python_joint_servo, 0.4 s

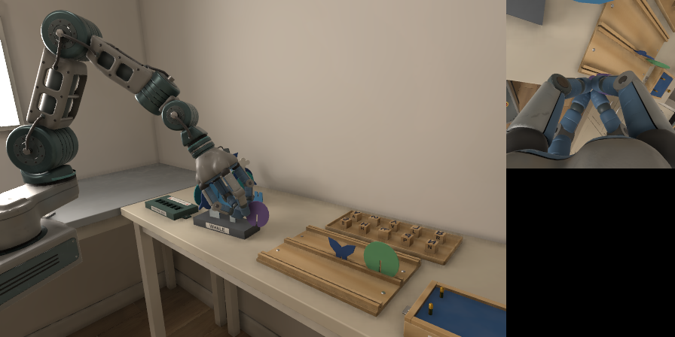R joints -14 83 18 119 10 12 59, 337 -411 111, 2 -52 -85, -68 -64 37, 2, tips 0 -9 158, 13 0 158, 0 12 158, -12 0 158. Torso joints 577. Base. Camera -316 -695 383, 91 35 -24, 35 -94 -6
arm.servo_j([-0.252, 1.445, 0.311, 2.084, 0.179, 0.218, 1.028])
arm.gripper.move(0.002)
arm.move_thumb(0.000, -0.009, 0.158)
arm.move_index(0.013, 0.000, 0.158)
arm.move_middle(0.000, 0.012, 0.158)
arm.move_ring(-0.012, 0.000, 0.158)
torso.move(0.577)
base.move(0.000, 0.000, 0.000)

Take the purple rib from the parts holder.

arm.servo_j([-0.246, 1.565, 0.178, 2.205, -0.055, 0.216, 0.705])
arm.gripper.move(0.000)
arm.move_thumb(0.000, -0.005, 0.155)
arm.move_index(0.007, 0.000, 0.155)
arm.move_middle(0.000, 0.006, 0.155)
arm.move_ring(-0.007, 0.000, 0.155)
